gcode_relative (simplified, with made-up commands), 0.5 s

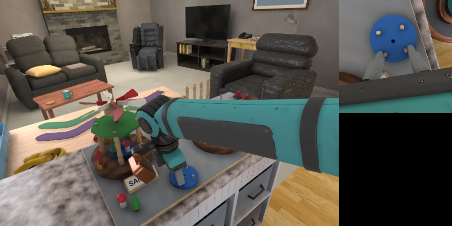R 484 -42 900, -7 -18 -98, -94 35 0, 49. Camera 177 256 1350, 64 -60 -48, -70 -71 -5

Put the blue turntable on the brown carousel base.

G91 G1 X3.5 Y-15.3 Z47.4 A0.0 B0.1 C-1.5 S39.8
